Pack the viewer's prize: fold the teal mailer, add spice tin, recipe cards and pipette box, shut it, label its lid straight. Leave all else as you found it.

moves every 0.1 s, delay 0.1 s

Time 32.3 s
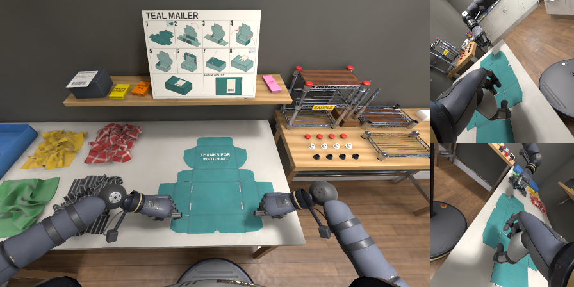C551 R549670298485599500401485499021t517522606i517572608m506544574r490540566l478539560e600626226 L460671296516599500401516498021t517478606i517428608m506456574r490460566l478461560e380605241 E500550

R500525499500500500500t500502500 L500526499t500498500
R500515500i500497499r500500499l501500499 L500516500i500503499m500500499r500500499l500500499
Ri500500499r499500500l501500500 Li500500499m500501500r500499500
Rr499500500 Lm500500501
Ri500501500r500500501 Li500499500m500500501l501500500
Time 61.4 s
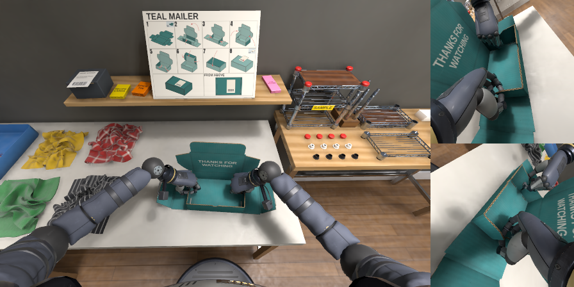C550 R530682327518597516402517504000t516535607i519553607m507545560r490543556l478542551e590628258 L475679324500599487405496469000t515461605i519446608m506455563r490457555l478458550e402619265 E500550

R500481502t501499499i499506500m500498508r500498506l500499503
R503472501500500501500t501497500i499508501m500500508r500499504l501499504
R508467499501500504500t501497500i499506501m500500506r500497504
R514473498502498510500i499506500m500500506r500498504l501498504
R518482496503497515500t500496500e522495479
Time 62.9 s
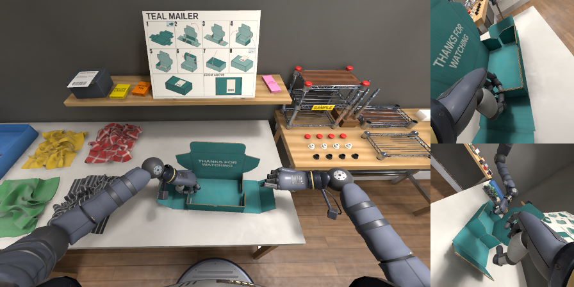C550 R553654321452582530412453490028t516517607i516577608m507543574r490540566l478539560e609620236 L475679325500599487405496469000t515461605i519446608m506455563r490457555l478458550e402619265 E500550

hold
hold
R500501502500500500500
hold
Rt500499501i500501502m500500501
Rt501495508i500507510m499501512
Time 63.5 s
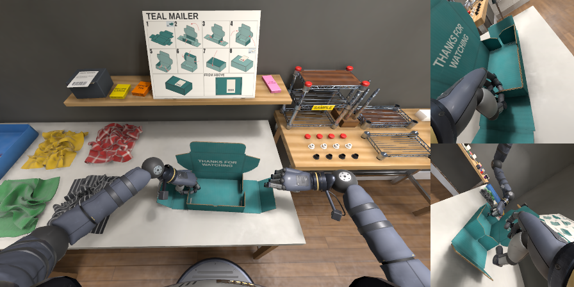C550 R554654320449580530414450489029t516517607i516578608m507543574r490540566l478539560e609621235 L475679325500599487405496469000t515461605i519446608m506455563r490457555l478458550e402619265 E500550

Rt502487515i502517516m498510532
Rt497478515i505523513m499538546
Rt498478508i507518506m501559537
Rt499486502m502545518
Rt500494500i503503500m501526502
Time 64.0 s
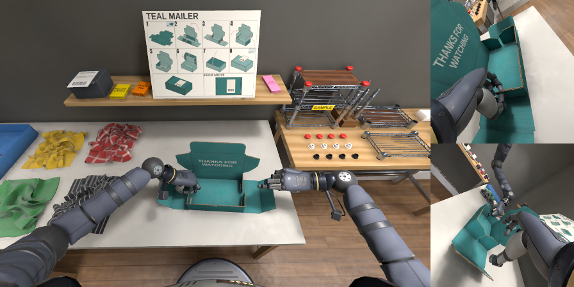C550 R554654320449580530414450489080t515495624i521603625m505577623r490540566l478539560e609621236 L475679325500599487405496469000t515461605i519446608m506455563r490457555l478458550e402619265 E500550

Rt500497500m500511500
hold
Rm500504500
R503513503502498502500
R508534504505496506500
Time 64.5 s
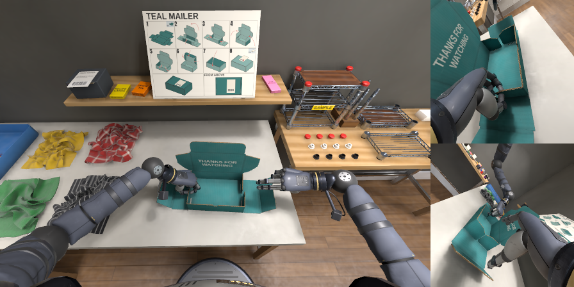C550 R554654320449580530414450489096t516488623i524605625m506606626r490540566l478539560e609621236 L475679325500599487405496469000t515461605i519446608m506455563r490457555l478458550e402619265 E500550

R508546504506496508500
R504545503504498505500
R495534502501499502500
R484522502
R476512503
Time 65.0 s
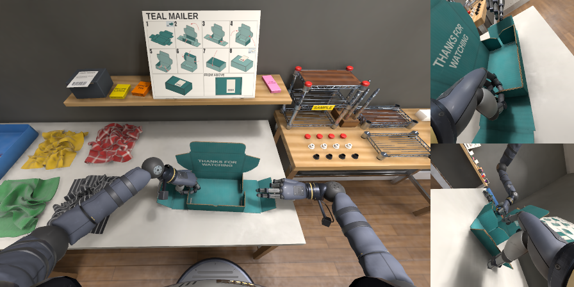C550 R556673321440573533420443481096t516488623i524605625m506606625r490540566l478539560e600626241 L475679325500599487405496469000t515461605i519446608m506455563r490457555l478458550e402619265 E500550

R473506503
R475502503500500500500
R480501502
R486497502500500501500
R492492502500499503500
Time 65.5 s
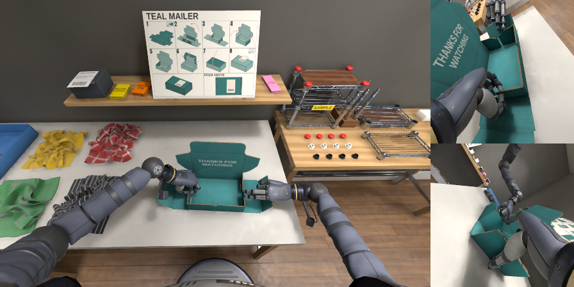C550 R544676322440573533420443480096t514488623i524604625m506606625r490540566l478539560e594629241 L475679325500599487405496469000t515461605i519446608m506455563r490457555l478458550e402619265 E500550

R496487501500498505500
R496483501500498506500
R494481501500497508500t500506502i501500500m500499500
R493481502500496510500t500508502i501500500
R492482503500495512500t500510503i500498500m500496500
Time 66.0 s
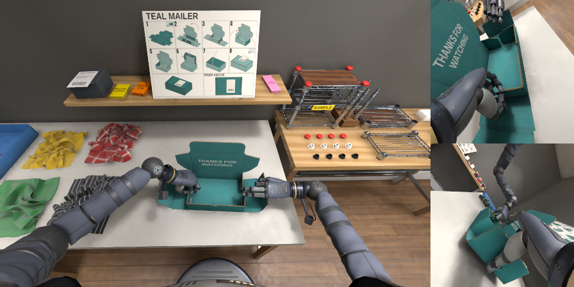C550 R540668321433568531426437478096t515483621i524604625m506606625r490540566l478539560e594630241 L475679325500599487405496468000t515461605i519446608m506455563r490457555l478458550e402619265 E500550

R490484503498495513500t500512504
R488487504495495513500i499499500m500499500
R486491507493496512500t500515504i500501500m500499501l501500499
R485496508490497510500t501517504i500501500m500497501r500500498l501500498
R485499509488497508500t502514502i501500500m500495500r500500497l501500497
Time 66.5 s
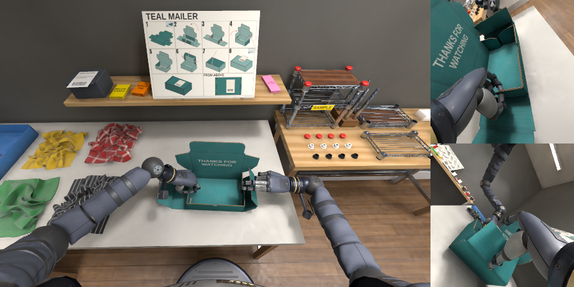C550 R536659322419554523441422477094t513491624i523598627m506603625r490540566l479539559e590630247 L474679325500599487405496468000t515461605i519446608m506455563r490457555l478458550e402619266 E500550

R486501509487498507500t503508501i500498500m500496500r500500497
R488501508487499506500t503505500i500497500m500496500r500500497l500500498
R491502507489499505500t502506500i500496500m500496500l500501498
R494503505491499503500t502507500i500496501m500495500r500501498
R495505504493500502500t502503500i500499500m500498500r500501498l500501498
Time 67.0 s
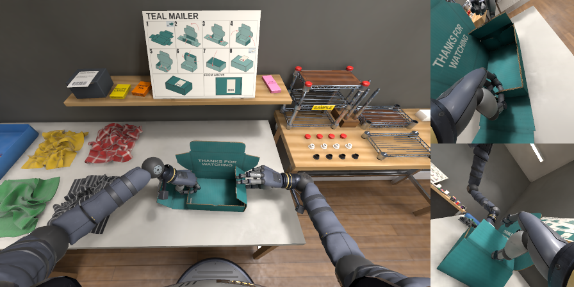C550 R531657325414549511450414492075t513507626i524596627m506597626r490540562l479539556e586631253 L475679325500599487405496468000t515461605i519446608m506455563r490457555l478458550e402619265 E500550

R495506503t502499499i500501499m500501500r500501499l500500499
R498505503497500501500t502498499i500500499m500501500r500501500l500500501
R499506502497500501500t502501499i500498499m500498499l500500501
R499507502497500501500t502504500i500495500m500494500
R500507502497500501500t502507500i500493500m500492500
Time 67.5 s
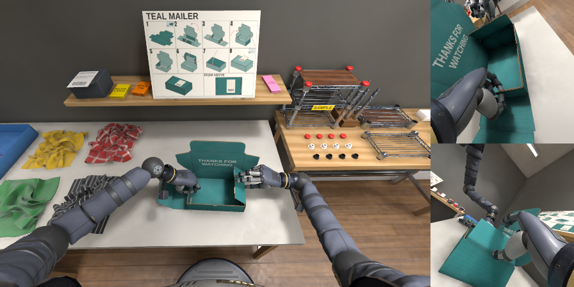C550 R530659326413549506451413499067t514511625i524593626m506595626r490541560l479540555e585631255 L475679325500599487405496469000t515461605i519446608m506455563r490457555l478458550e402619266 E500550

R499506502497500500500t502508499i500492500m500492500l500500499
R499507502498500499500t502509498i500492499m500492499
R498507501499499497500t502511498i500491499m500492499r499500499e503498502
R498507501499499497500t502512498i500491499m500491499e504498501
R498506501500500497500t502513498i499491499m500491499r500501498l500501499e502499500
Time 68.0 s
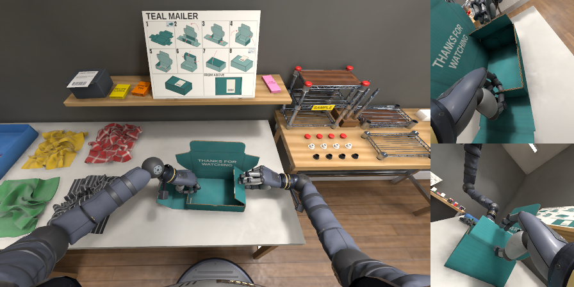C550 R531662326414551504449414502045t514521623i523581625m506582625r490542560l478540554e585630256 L475679325500599487405496469000t515461605i519446608m506455563r490457555l478458550e402619265 E500550

R498506501500500497500t502508499i500495499m500494499r500501498l500501498
R497506501499500495500t501499501i500501500m500501500r500501498
R496507501499500492500t500489502i501501501m500500501r500499504l501499504
R495508501499500488500t500493502i500502501m500501501r500498508l501498507
R496508502499500484500t501503500i500497500m500497500r500498506l501498505
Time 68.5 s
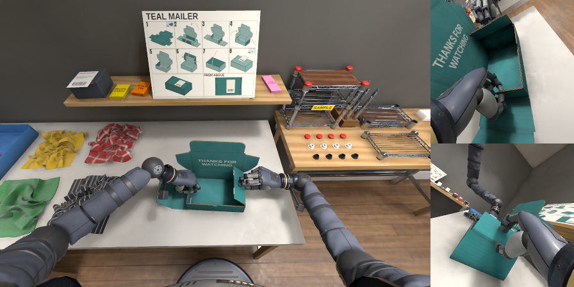C550 R532664326418557504443418503031t515528622i523574625m506575624r490542558l478541553e587630255 L474679325500599487405496468000t515461605i519446608m506455563r490457555l478458550e402619265 E500550

R497508502499500482500r500500501l500500501
R497508502499500481500
R497507501499500486500t500504500m500497500
R498505501500500493500i500498500r500500499l501500499
Ri500497500m500496500
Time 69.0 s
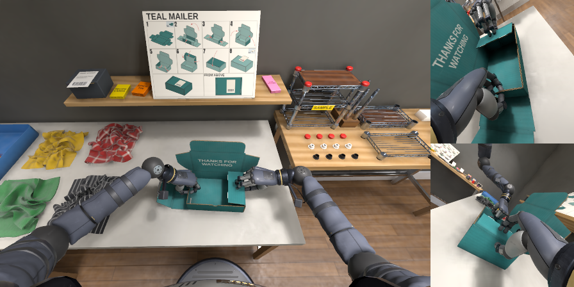C550 R530668326439579503421438503031t516528623i523574625m506575625r490541564l478540558e593628253 L475679325500599487405496469000t515461605i519446608m506455563r490457555l478458550e402619266 E500550

hold
R500503501499500500500r500500499
Rl500500499
Rt500503500i500497500m500495499
R498505502499500496500r500500499
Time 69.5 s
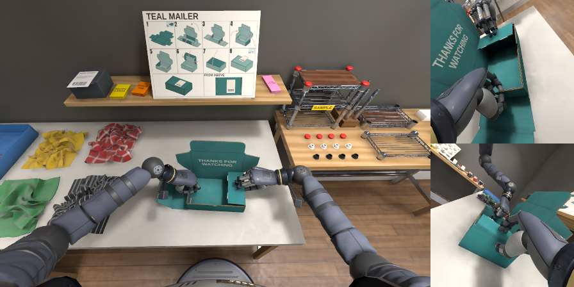C550 R531669326441581503419441504029t515529623i524572625m506574625r490541562l479540557e593628253 L475679325500599487405496469000t515461605i519446608m506455563r490457555l478458550e403619266 E500550

R496507502499500489500
R494509501499500484500
R494510501499500482500t501502499r500501499l500501499
R493510501498500481500t501503499m500499500
R493510502498500481500
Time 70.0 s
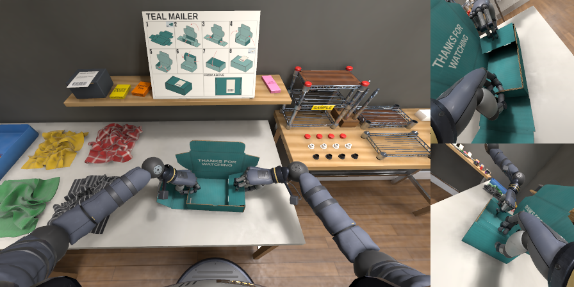C550 R530671326459591503409459504026t515530624i524570625m506571624r490541561l479540556e596626255 L475679325500599487405496469000t515461605i519446608m506455563r490457555l478458550e402619266 E500550

R495509502499500485500
R498508501499500492500
R500507500499500497500t501506499r500499501l501499501
R501507500t501508498i500497499m500498500
R502506500t501508498
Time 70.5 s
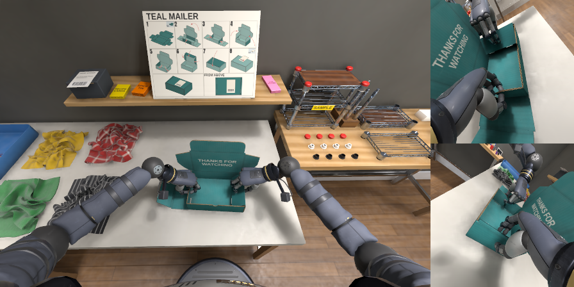C550 R529674326479598501402479505026t515529623i524570625m506571624r490541561l479540555e597625258 L475679325500599487405496469000t515461605i519446608m506455563r490457555l478458550e403619266 E500550

R502506500t501508498i499496499m500497499r500500499
R501505500t501508498i499496499m500497499l500501499
Rt501508498i499495499m500496499
R500504500t501508498i500495499
Rt501509498i500494499m500496499
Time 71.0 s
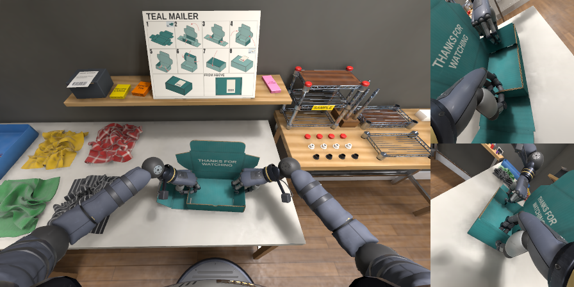C550 R530675326479598502402479505020t515533622i523568624m506569624r490541561l479540555e597625258 L475679325500599487405496469000t515461605i519446608m506455563r490457555l478458550e402619266 E500550

Rt502510498m500496499r499501499l500500499
Rt502511497i499494499m500495499
Rt502512497i499493499m500494499r500501499
Rt502513496i499492498m500493498r500500499
Rt502515495i499491498m500493498l500500499
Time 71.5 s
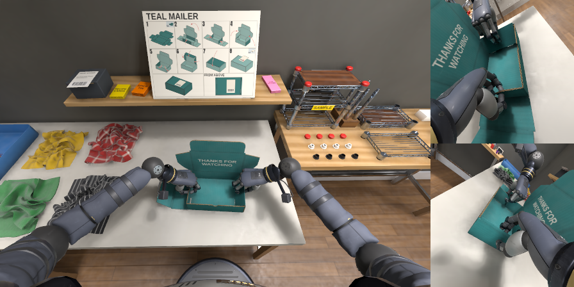C550 R531675326479598502402479505016t515535622i523567625m506567624r490542560l478541554e597625258 L475679325500599487405496469000t515461605i519446608m506455563r490457555l478458550e402619265 E500550

Rt502517494i499490497m500492497r500500499
R499504500500499504500r500501499 Lt504485491i503514489
R501505500500499511500t503519493i499490497m500492497r500501499 L499507499t504484490i503515488
R502507500500500512500m499491497r500501499l501501499 L499506499
R501509500t503520493i499489497r500500499 L499505500t505484490
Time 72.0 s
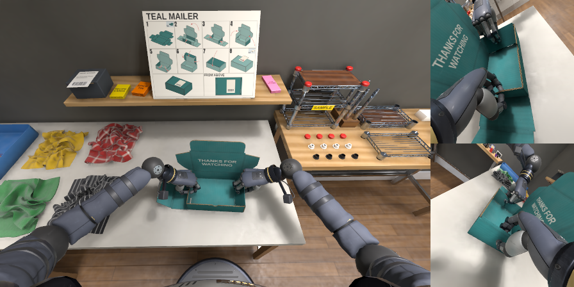C550 R531675326473596502404473504015t515536622i523566625m506566624r490542559l478541553e597625256 L475679325500599487405496469000t515461605i519446608m506455563r490457555l478458550e402619265 E500550

R500510500499500500500t503519493i499487496m499489496r500500499 L500504500
R499512500499500496500i498486496m500488495r500500499l500500499 L500503500
R498514500499500494500t503518493i498485495m500487494 L500502500
R498516500498500492500t503520491i498486495r500501499e500499505 L500501500
R498518499498500491500e499499507
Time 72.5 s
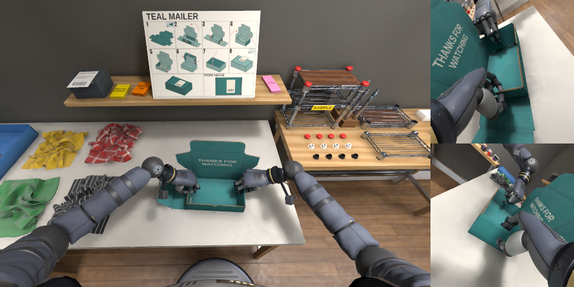C550 R531676326472596503404472505012t516539621i523566625m507566624r490542557l478541552e597625256 L474679325499599487405495469000t515461606i519446608m506455563r490457556l478458551e402618266 E500550

R498520499498500491500 L501501500
R498521499497500493500
R499521499497500496500
R499521499
hold
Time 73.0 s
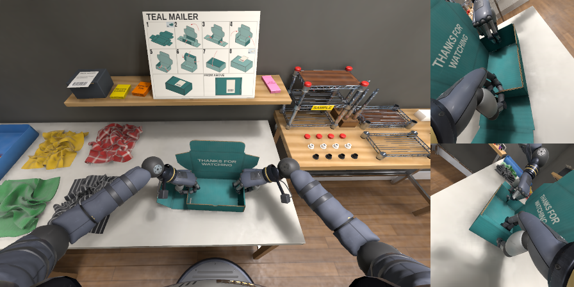C550 R531676327483599504402483504009t516540620i523564624m507564623r490544555l478541551e598624259 L474679325499599486405495469000t515461606i519446608m506455563r490457556l478458551e403618266 E500550

hold
R500522499496500500500t501515495i499491498m499492498r500499500l500501499
R500524499496500501500t501512496i499492498m499493498
R500526499496501501500t501510497i499493498m499494498
R501527499496501501500t500510498i499495499m499496499
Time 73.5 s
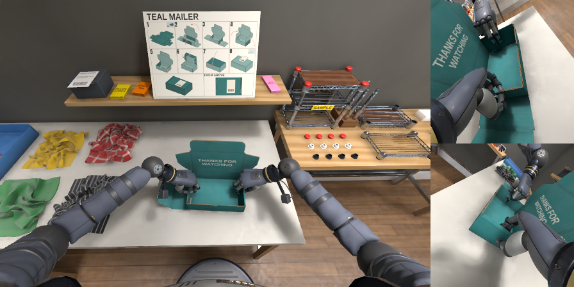C550 R531677327481598504402481503010t517539621i523563624m506563623r490544555l478542551e598624259 L474679325499599486405495468000t515461606i519446608m506455563r490457556l478458551e403618267 E500550

Rt500510497i499496499
Rt500510497m500498499
Rt500510497i500498499
R503526498
Rt500509498i500498500m500499500
